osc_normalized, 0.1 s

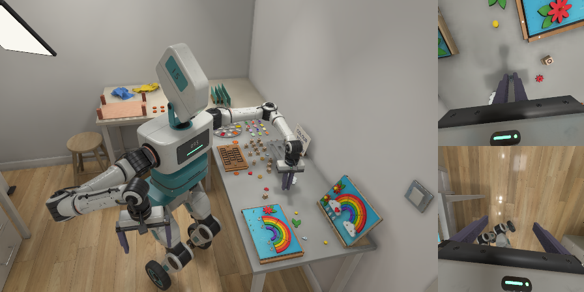R 330 -419 233, 0 0 -100, -64 -77 0, 128. L 475 328 42, 1 0 -100, -71 -70 0, 14. Base. Camera 859 -707 1064, -51 63 -59, 77 64 2

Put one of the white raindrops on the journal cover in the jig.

[0.000, 0.000, 0.000, 0.000, 0.000, 0.000, -1.00, -0.009, -0.091, 0.068, -0.003, -0.001, -0.116, 1.00, 0.000, 0.000, 0.000]
